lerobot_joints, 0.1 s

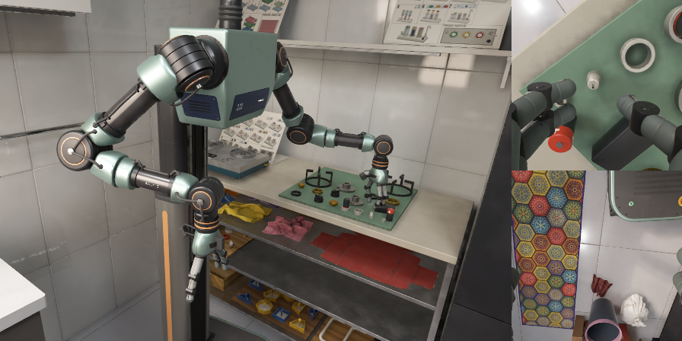R joints -52 19 135 12 -81 -77, 153 -276 868, 0 0 -100, 0 100 0, 126, tips 0 -75 146, 12 74 147, -12 74 147. L joints 11 32 77 31 -90 -54, 463 459 861, 0 0 -100, -68 74 0, 34, tips 0 26 146, 12 -25 147, -12 -25 147. Torso joints 837. Base. Camera 563 -926 1446, -38 86 -34, 90 42 5
{"right_j1.pos": -52.0, "right_j2.pos": 18.9, "right_j3.pos": 135.1, "right_j4.pos": 11.5, "right_j5.pos": -81.5, "right_j6.pos": -76.5, "right_grip.pos": 100, "right_thumb_x.pos": 0.0, "right_thumb_y.pos": -74.9, "right_thumb_z.pos": 145.6, "right_index_x.pos": 11.5, "right_index_y.pos": 73.7, "right_index_z.pos": 146.7, "right_middle_x.pos": -11.5, "right_middle_y.pos": 73.7, "right_middle_z.pos": 146.7, "left_j1.pos": 10.8, "left_j2.pos": 31.6, "left_j3.pos": 77.0, "left_j4.pos": 31.0, "left_j5.pos": -89.6, "left_j6.pos": -54.1, "left_grip.pos": 27, "left_thumb_x.pos": 0.0, "left_thumb_y.pos": 25.9, "left_thumb_z.pos": 145.8, "left_index_x.pos": 11.5, "left_index_y.pos": -25.2, "left_index_z.pos": 146.7, "left_middle_x.pos": -11.5, "left_middle_y.pos": -25.1, "left_middle_z.pos": 147.1, "t1.pos": 837.0, "forward.pos": 0.0, "left.pos": 0.0, "turn_left.pos": 0.0}

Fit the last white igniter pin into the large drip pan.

{"right_j1.pos": -52.0, "right_j2.pos": 18.9, "right_j3.pos": 135.1, "right_j4.pos": 11.5, "right_j5.pos": -81.5, "right_j6.pos": -76.5, "right_grip.pos": 100, "right_thumb_x.pos": 0.0, "right_thumb_y.pos": -74.9, "right_thumb_z.pos": 145.6, "right_index_x.pos": 11.5, "right_index_y.pos": 73.6, "right_index_z.pos": 146.8, "right_middle_x.pos": -11.5, "right_middle_y.pos": 73.6, "right_middle_z.pos": 146.8, "left_j1.pos": 11.0, "left_j2.pos": 31.3, "left_j3.pos": 76.5, "left_j4.pos": 30.7, "left_j5.pos": -89.3, "left_j6.pos": -54.8, "left_grip.pos": 27, "left_thumb_x.pos": 0.0, "left_thumb_y.pos": 26.0, "left_thumb_z.pos": 145.8, "left_index_x.pos": 11.5, "left_index_y.pos": -26.0, "left_index_z.pos": 146.6, "left_middle_x.pos": -11.5, "left_middle_y.pos": -26.0, "left_middle_z.pos": 146.9, "t1.pos": 837.0, "forward.pos": -0.2, "left.pos": 0.1, "turn_left.pos": 0.0}
